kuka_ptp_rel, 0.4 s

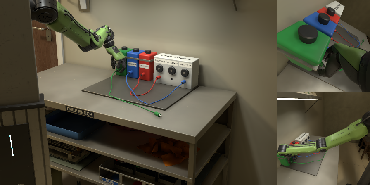R joints 41 35 46 -97 116, 515 -558 63, 25 4 -97, -73 -65 -21, 37, tips 15 21 124, 24 72 125, 6 73 125, -10 40 66. Torso joints 735. Base. Camera -1429 -130 654, 90 -26 -35, -28 -96 0

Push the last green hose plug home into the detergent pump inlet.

PTP_REL {A1 -10.82, A2 0.75, A3 22.94, A4 -10.00, A5 7.27}
GRIP(35.8)
